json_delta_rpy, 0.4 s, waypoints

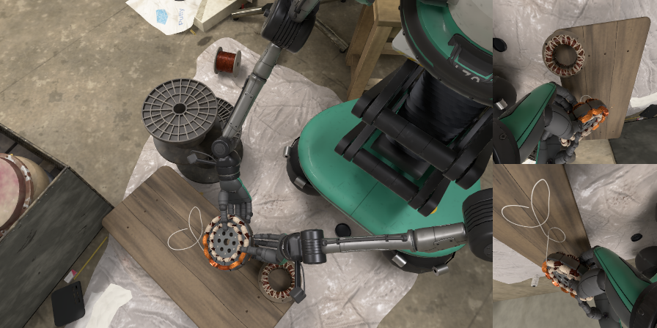R 486 -226 250, 80 59 -13, -30 20 -93, 12, tips 16 40 121, 20 69 124, 4 65 124, -12 63 122, -27 69 109. L 496 -139 256, 46 -80 -38, 26 -28 92, 19, tips 14 -25 124, 20 -66 125, 4 -53 124, -14 -62 120, -27 -56 109. Camera 630 -3 1181, -31 -30 -90, -67 74 -2

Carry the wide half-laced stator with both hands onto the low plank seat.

{"right": {"position": {"x": -52.6, "y": 8.3, "z": -43.2}, "rotation": {"roll": 1.8, "pitch": 2.1, "yaw": 0.5}, "grip": 0.00, "thumb": {"thumb_x": 3.4, "thumb_y": 22.8, "thumb_z": -11.2}, "index": {"index_x": 0.6, "index_y": -16.4, "index_z": -4.6}, "middle": {"middle_x": 0.4, "middle_y": -10.5, "middle_z": -3.2}, "ring": {"ring_x": 0.1, "ring_y": -4.1, "ring_z": -1.2}, "little": {"little_x": -0.2, "little_y": -3.3, "little_z": -0.4}}, "left": {"position": {"x": -51.1, "y": 15.2, "z": -42.4}, "rotation": {"roll": 1.0, "pitch": 1.4, "yaw": 1.2}, "grip": 0.04, "thumb": {"thumb_x": 3.2, "thumb_y": -36.1, "thumb_z": -15.0}, "index": {"index_x": 0.6, "index_y": 21.1, "index_z": -7.9}, "middle": {"middle_x": -0.3, "middle_y": 0.0, "middle_z": 2.7}, "ring": {"ring_x": 0.7, "ring_y": 2.6, "ring_z": -1.0}, "little": {"little_x": 0.1, "little_y": -0.8, "little_z": 0.0}}}
